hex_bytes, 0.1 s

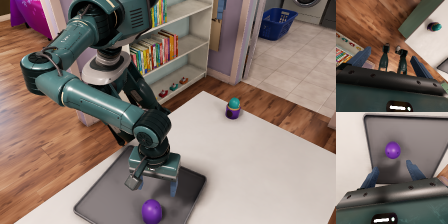R -37 554 366, -1 100 1, -97 -1 24, 76. L 212 339 1040, 0 100 0, -28 0 -96, 110. Base. Camera 660, -1 64 77, 100 1 0

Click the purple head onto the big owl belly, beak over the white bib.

85D81F8388008008004F0800800800800800800000800800800
